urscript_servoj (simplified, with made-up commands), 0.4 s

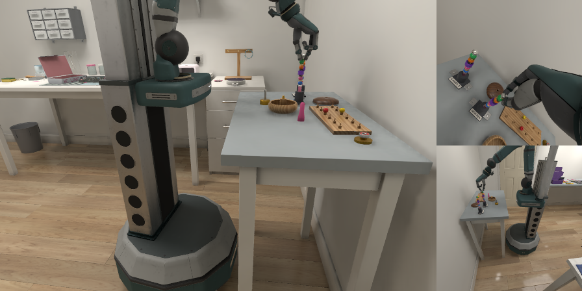R joints -16 -1 126 18 0, 496 141 968, 0 0 -100, 96 28 0, 0, tips 11 36 125, 19 58 126, 6 44 75. Torso joints 526. Base. Camera 477 -845 1033, -27 88 -39, 96 28 -3
servoj([-0.2808, -0.0152, 2.1950, 0.3163, -0.0020])
rq_move(255)
set_thumb([0.011, 0.036, 0.125])
set_index([0.019, 0.058, 0.126])
set_middle([0.006, 0.044, 0.075])
set_torso([0.526])
set_base([0.000, 0.000, 0.0000])

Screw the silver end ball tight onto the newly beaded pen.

servoj([-0.2806, -0.0160, 2.1950, 0.3170, -0.0018])
rq_move(243)
set_thumb([0.015, 0.032, 0.125])
set_index([0.015, 0.062, 0.126])
set_base([0.000, 0.000, 0.0001])
